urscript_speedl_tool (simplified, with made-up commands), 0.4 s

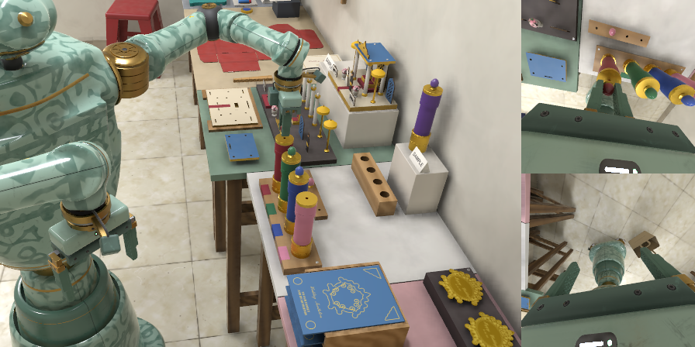R -236 657 572, 0 100 0, -66 0 -75, 110. L 86 722 1116, 0 100 -1, 17 -1 -99, 19. Base. Camera 941, 2 61 79, 100 -4 0

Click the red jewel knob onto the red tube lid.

right: speedl(in_tool([0.000, 0.000, 0.000, 0.00, 0.00, 0.00]), a=5)
right: rq_move(0)
left: speedl(in_tool([0.003, 0.002, 0.011, 0.01, 0.00, 0.00]), a=5)
left: rq_move(235)
set_base([0.000, 0.000, 0.000])
